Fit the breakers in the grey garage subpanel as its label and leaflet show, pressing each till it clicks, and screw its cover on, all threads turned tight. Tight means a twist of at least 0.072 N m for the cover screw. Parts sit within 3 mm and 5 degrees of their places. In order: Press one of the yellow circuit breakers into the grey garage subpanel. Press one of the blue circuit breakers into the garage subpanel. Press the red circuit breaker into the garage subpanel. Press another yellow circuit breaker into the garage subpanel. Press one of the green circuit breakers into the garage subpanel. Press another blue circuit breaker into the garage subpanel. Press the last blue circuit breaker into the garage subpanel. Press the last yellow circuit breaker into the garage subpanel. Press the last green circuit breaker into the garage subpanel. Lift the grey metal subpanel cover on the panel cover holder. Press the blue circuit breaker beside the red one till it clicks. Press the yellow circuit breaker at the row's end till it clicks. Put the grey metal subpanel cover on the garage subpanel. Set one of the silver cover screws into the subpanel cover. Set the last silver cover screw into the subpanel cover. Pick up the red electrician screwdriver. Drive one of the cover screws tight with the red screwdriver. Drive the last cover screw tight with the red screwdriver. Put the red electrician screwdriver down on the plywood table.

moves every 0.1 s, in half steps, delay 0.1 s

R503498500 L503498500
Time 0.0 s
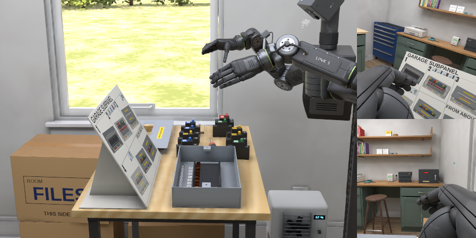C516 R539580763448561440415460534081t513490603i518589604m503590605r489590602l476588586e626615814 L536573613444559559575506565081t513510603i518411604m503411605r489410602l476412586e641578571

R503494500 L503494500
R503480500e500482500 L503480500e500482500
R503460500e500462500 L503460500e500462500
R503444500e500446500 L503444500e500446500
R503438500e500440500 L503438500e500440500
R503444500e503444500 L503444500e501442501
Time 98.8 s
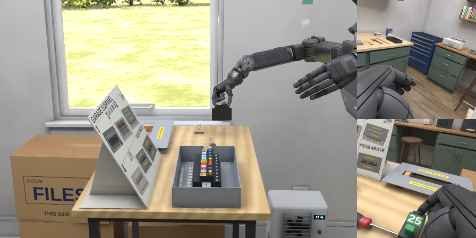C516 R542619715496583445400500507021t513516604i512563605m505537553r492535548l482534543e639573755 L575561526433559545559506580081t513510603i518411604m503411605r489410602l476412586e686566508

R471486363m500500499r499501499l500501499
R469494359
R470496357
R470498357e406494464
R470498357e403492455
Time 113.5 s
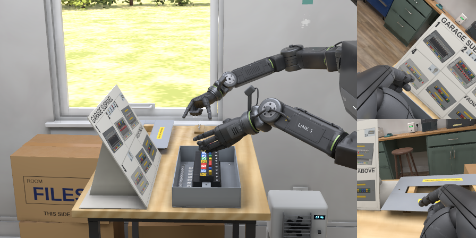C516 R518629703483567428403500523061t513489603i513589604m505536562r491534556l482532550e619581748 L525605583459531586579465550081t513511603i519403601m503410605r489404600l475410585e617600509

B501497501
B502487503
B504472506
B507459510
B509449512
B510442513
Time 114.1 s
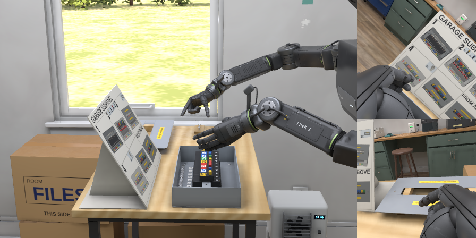C516 R515628712485567427402500520061t513489603i513589604m505536562r491534556l482532550e614581762 L524605592457531585578465552081t513510603i519403601m503410605r489404600l475410585e618600524

B510440514
B510443514
B509449512
B507459509
B505472506
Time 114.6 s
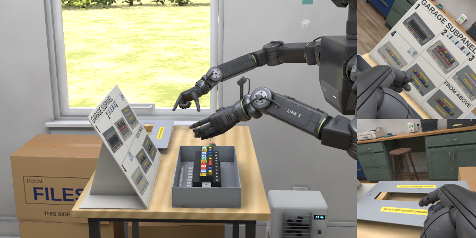C516 R507629736488567426401500516061t513489603i513589604m505536562r491534556l482532550e604581788 L522605616453532583575465556081t513510603i519403601m503410605r489404600l475410585e620600549

B503486503
hold
B500500500
B500499501
B500497501
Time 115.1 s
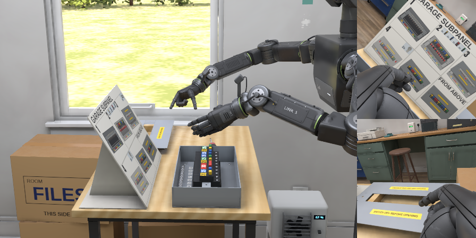C516 R506628739489567427401500515061t513489603i513589604m505536562r491534556l482532550e603581791 L521605619453531582575465556081t513510603i519403601m503410605r489404600l475410585e620600553

B500496501
B501495501
B501494501
B501493502
B501493502
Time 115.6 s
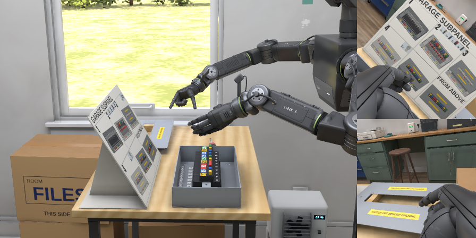C516 R505629741489567426401500515061t513489603i513589604m505536562r491534556l482532550e602581793 L521605621452531582575465557081t513510603i519403601m503410605r489404600l475410585e619600555

B501492502
L503498500 B502491502
B502491502
B502490502
B501490502
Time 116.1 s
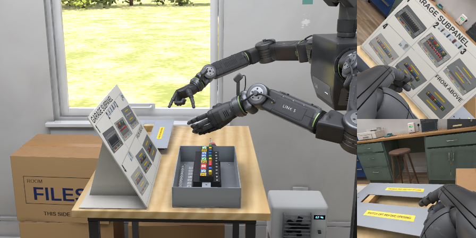C516 R504629744490567426401500514061t513489603i513589604m505536562r491534556l482532550e600581798 L521605624452531582574465557081t513510603i519402600m503410605r489404600l475410585e619600560

Li500498499 B501490503
B502489503
B502489502
B502489502
B502489502
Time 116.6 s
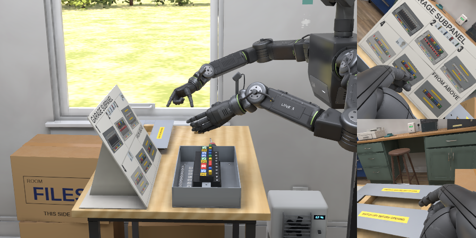C516 R502629748490567426401500513061t513489603i513589604m505536562r491534556l482532550e598581802 L520605628451531581574465558081t513510603i519401600m503410605r489404600l475410585e620600564

B502489503
B502489503
B502489503
B501490502
B501490502
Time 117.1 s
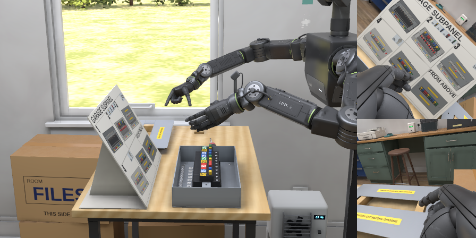C516 R500629752491567426401500512061t513489603i513589604m505536562r491534556l482532550e596581807 L519605633450531581573465559081t513510603i519400599m503410605r489404600l475410585e619600569

B502491502
B502491502
B501492502
B501492502
B501493502
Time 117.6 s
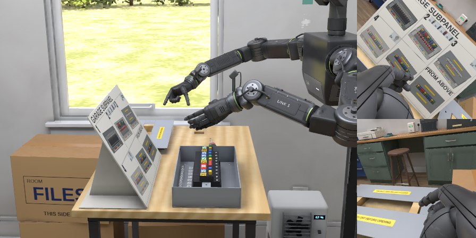C516 R499629756492567426401500511061t513489603i513589604m505536562r491534556l482532550e593581812 L519605637450531580573465559081t513510603i519400599m503410605r489404600l475410585e619600574

B501494501
B501495501
B501496501
B500497501
hold
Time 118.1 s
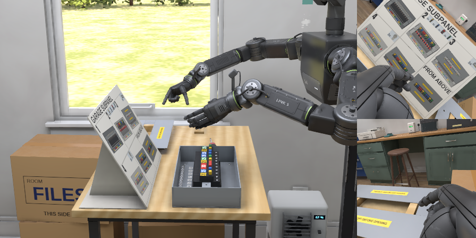C516 R498629758492567426401500511061t513489603i513589604m505536562r491534556l482532550e592581814 L518605639449531580572465560081t513510603i519400599m503410605r489404600l475410585e619600577

B500499500
hold
hold
hold
hold
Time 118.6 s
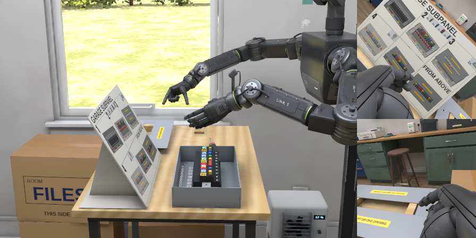C516 R498629758492567426401500511061t513489603i513589604m505536562r491534556l482532550e592581815 L518605639449531580572465560081t513510603i519400599m503410605r489404600l475410585e619600577

hold
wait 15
B501499507
B502498519
B503498530
B503498528
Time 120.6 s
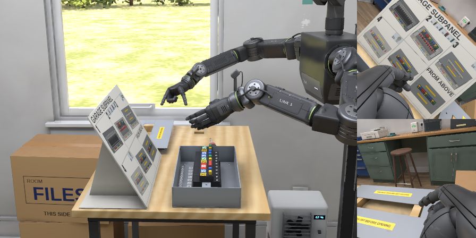C516 R494629752496567426400500506061t513489603i513589604m505536562r491534556l482532550e586581812 L521605633445531578569465563081t513510603i519400599m503410605r489404600l475410585e624600576

B502499516
hold
hold
hold
hold
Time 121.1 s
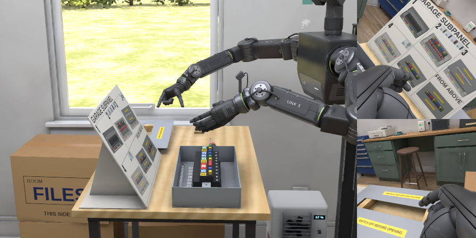C516 R493629747498567426400500503061t513489603i513589604m505536562r491534556l482532550e582581810 L522605630443531576568465565081t513510603i519400599m503410605r489404600l475410585e627600575

hold
hold
R503508500e499512499 L503508500e499512501
R503524500e499528499 L503524500e499528501
R503544500e497544497 L503544500e499544501
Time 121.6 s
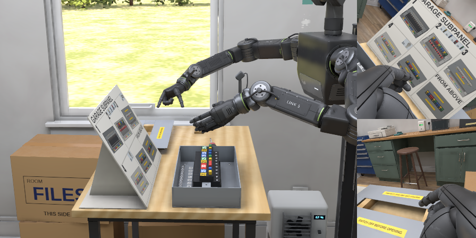C516 R493630747498567426400500503061t513489603i513589604m505536562r491534556l482532550e583582810 L522607630443531576568465565081t513510603i519400599m503410605r489404600l475410585e627601575

R503556500e497554497 L501556501e499554501
R503556500e497556497 L501556501e499556501
R503542500e499548499 L503544500e497550500
R503524500 L503524500
hold
